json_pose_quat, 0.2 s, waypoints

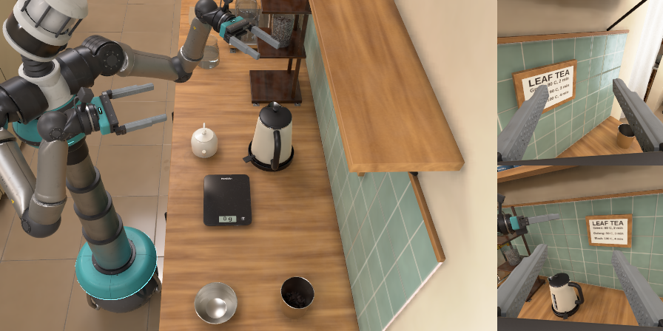R 357 103 621, 36 93 -7, 90 -37 -24, 80. L 393 466 598, 100 1 -7, 2 -99 15, 80. Camera 1018 -351 1386, -39 48 -79, 74 67 4
{"right": {"position": [0.357, 0.103, 0.621], "rotation": [0.448, -0.649, -0.337, -0.514], "gripper": 0.080}, "left": {"position": [0.393, 0.466, 0.598], "rotation": [0.047, 0.729, 0.060, 0.680], "gripper": 0.080}}

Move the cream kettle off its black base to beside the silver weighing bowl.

{"right": {"position": [0.357, 0.103, 0.596]}, "left": {"position": [0.393, 0.466, 0.573]}}
